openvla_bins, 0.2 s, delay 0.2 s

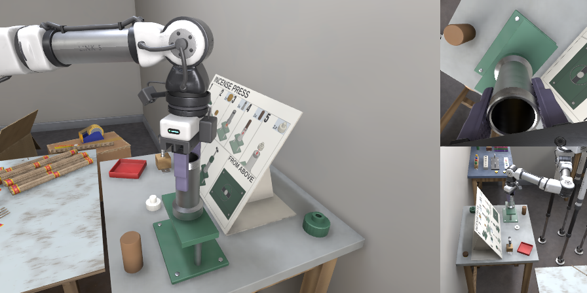R -57 53 473, -5 91 42, 27 -39 88, 44. Base. Camera 1192, 5 -91 -42

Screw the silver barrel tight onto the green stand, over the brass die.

129 128 128 124 205 163 78 128 128 128
